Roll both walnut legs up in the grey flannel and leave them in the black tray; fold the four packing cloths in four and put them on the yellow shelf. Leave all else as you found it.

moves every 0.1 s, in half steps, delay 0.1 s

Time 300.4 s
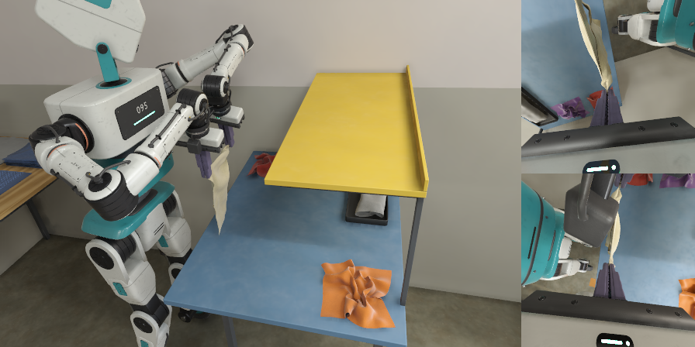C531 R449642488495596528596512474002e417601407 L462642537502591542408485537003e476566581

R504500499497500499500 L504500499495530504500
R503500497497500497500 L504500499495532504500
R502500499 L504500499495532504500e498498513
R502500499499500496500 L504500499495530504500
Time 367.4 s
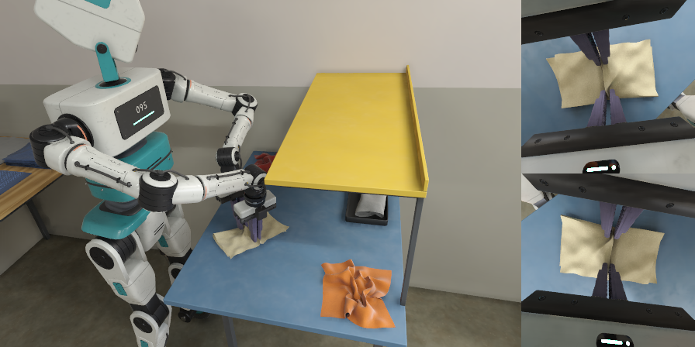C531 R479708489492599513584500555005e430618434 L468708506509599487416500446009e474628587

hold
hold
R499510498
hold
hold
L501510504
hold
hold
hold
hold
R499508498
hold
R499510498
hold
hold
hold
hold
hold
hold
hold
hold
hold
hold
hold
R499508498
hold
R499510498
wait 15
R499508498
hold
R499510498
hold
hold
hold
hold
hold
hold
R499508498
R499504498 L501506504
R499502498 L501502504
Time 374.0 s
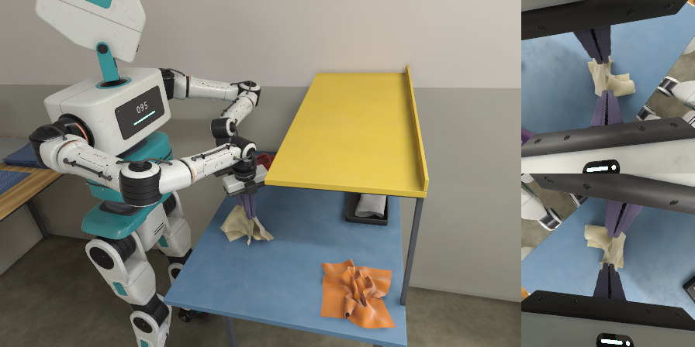C531 R477680486500599516592493539002e427604422 L469681505512599488408506461002e479616587

R489438468504526492500 L508438480505526490500
R489438468504526492500 L507438478505524490500
R491438469502524489500 L509440478502524489500
R491440469500524487500 L509440476502524489500
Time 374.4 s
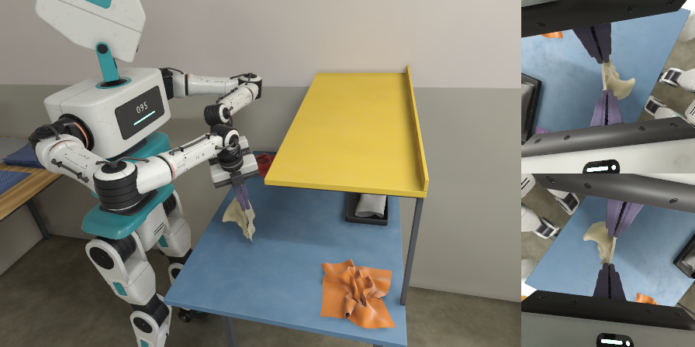C531 R475667479511598518597486521002e420597411 L471667500517598488403515479002e481608581

R493442467500524487500e465462468 L508440474502524487500
R493442467500524487500 L512440473500524487500
R493442467500526489500 L511440471500522487500
R493442467500526489500 L510440469500522487500e502458474
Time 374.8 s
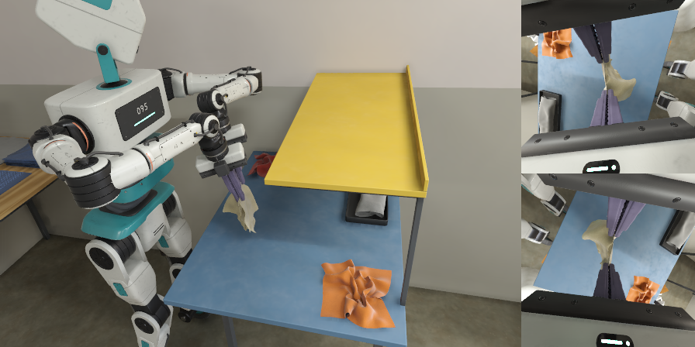C531 R473655474522596516597477505002e412590403 L473656495523596485403523495002e482600575

R493446467500522487500 L508448470500522487500e500460477
R494454470499520490500 L509454471500520489500
R497466478500516494500 L507466478501514491500
R498476484499510496500 L505476485500508494500
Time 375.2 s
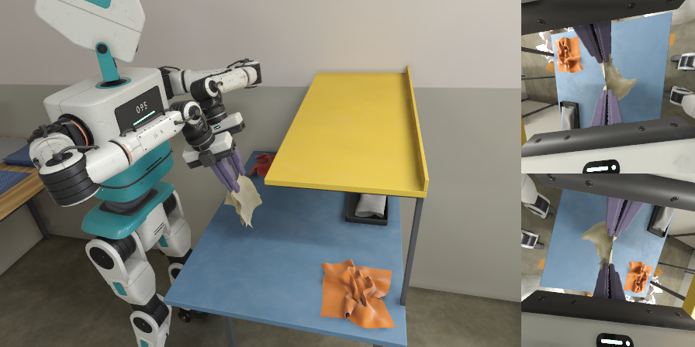C531 R472642467534593512594468487002e405584399 L475643488529594481406532512002e482592570

L504488492
R499498496499502498500 L502496499500502500500
hold
hold
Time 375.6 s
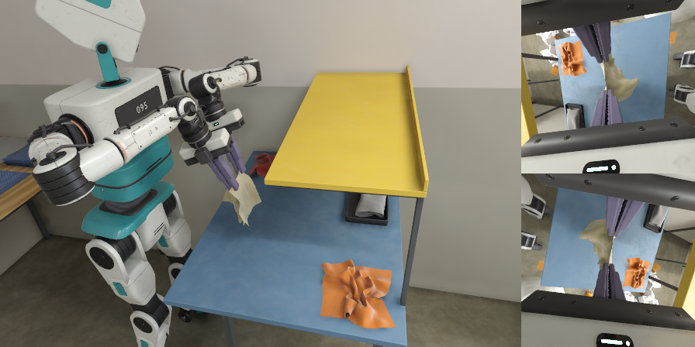C531 R471640465536593511593466484002e403583397 L475640486530593479407534516002e482590569

hold
hold
hold
hold
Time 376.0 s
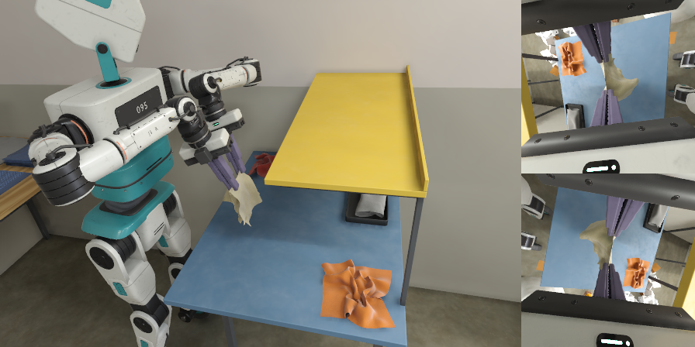C531 R471640465536593511593466484002e403583397 L475640486530593479407534516002e482591569

hold
hold
hold
hold
